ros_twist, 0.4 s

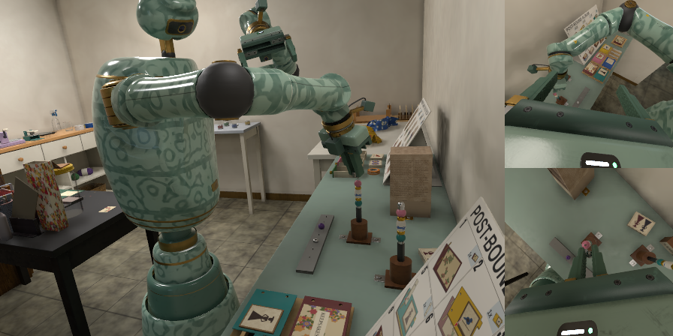R 555 -111 976, 27 29 -92, 70 -71 -2, 12. L 364 -65 1251, 26 -79 -56, -96 -22 -15, 110. Base. Camera 483 -941 1232, -21 94 -27, 98 18 -11

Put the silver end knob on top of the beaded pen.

right_twist: {linear: {x: 0.011, y: 0.020, z: -0.005}, angular: {x: 0.00, y: 0.00, z: 0.00}}
right_gripper: {position: 0.009}
left_twist: {linear: {x: 0.000, y: 0.000, z: 0.000}, angular: {x: 0.00, y: 0.00, z: 0.00}}
left_gripper: {position: 0.110}
cmd_vel: {linear: {x: 0.000, y: 0.000}, angular: {z: 0.000}}
